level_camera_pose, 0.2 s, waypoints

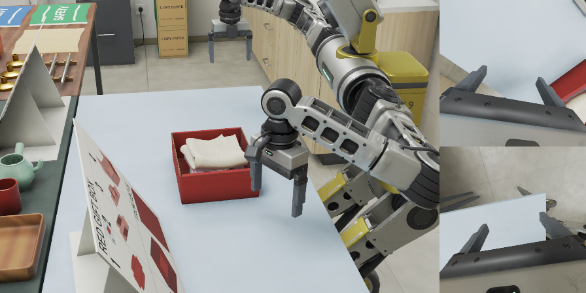R 30 627 1760, 1 100 0, 99 -1 16, 108. L 107 622 942, -1 100 0, -62 0 78, 105. Base. Camera 739, 0 48 88, 100 1 0
R508657690501600500599499516108 L527656486499600500438500578105 B500500500

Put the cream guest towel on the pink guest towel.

L532658478500600499432500573108
